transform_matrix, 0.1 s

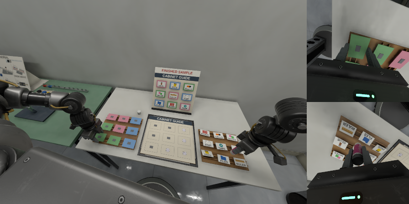R 412 -329 104, 0 0 -100, -71 70 0, 25. L 305 425 22, -1 -1 -100, 99 14 -1, 51. Base. Head 16 47. Camera 127 22 638, 66 19 -73, 28 -96 0
right matrix: -0.702 -0.712 -0.002 0.412 -0.712 0.702 0.003 -0.329 0.000 0.004 -1.000 0.104; gripper: 0.025
left matrix: -0.140 0.990 -0.006 0.305 0.990 0.140 -0.006 0.425 -0.005 -0.007 -1.000 0.022; gripper: 0.051
base: 0.000 0.000 0.000
head: 0.281 0.819

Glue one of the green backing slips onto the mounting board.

right matrix: -0.702 -0.712 -0.002 0.411 -0.712 0.702 0.003 -0.329 0.000 0.004 -1.000 0.104; gripper: 0.000
left matrix: -0.140 0.990 -0.005 0.309 0.990 0.140 -0.007 0.414 -0.006 -0.006 -1.000 0.045; gripper: 0.047
